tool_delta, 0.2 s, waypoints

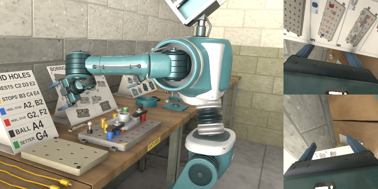R -82 261 1737, -81 49 32, 44 87 -22, 100. L -381 305 1306, -78 49 40, 44 87 -22, 100. Base. Camera 431, 1 20 98, 100 -6 0

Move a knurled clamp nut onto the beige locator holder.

R500500500500500500500 L533500500500501500501
